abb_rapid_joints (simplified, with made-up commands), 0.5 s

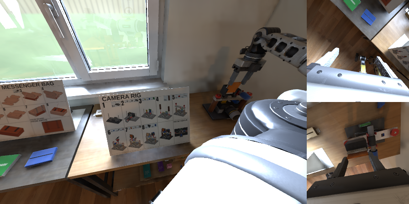R joints 81 109 -75 69 -90 98 -4, 183 -706 257, 0 0 -100, -57 -82 0, 62. L joints 136 64 -118 116 -73 90 48, 391 281 337, 15 0 -99, 0 -100 0, 110. Torso joints 417. Base. Head -40 41. Camera 104 -54 538, 58 -48 -66, -64 -76 0
T_ROB_R: MoveAbsJ [81.2,108.5,-74.6,68.8,-89.9,97.8,-4.5], v10, fine, tool0;
T_ROB_R: g_MoveTo 62.1;
T_ROB_L: MoveAbsJ [136.4,64.5,-117.6,116.4,-72.9,89.6,48.0], v10, fine, tool0;
T_ROB_L: g_MoveTo 110.0;
Set_torso [416.5];
Set_base [0.0,0.0,0.0];
Set_head [-40.1,41.2];

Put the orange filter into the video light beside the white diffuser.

T_ROB_R: MoveAbsJ [80.9,108.9,-77.9,69.2,-88.4,94.6,-4.3], v40, fine, tool0;
T_ROB_R: g_MoveTo 58.1;
T_ROB_L: MoveAbsJ [136.4,64.4,-117.5,116.3,-72.8,89.6,48.0], v10, fine, tool0;
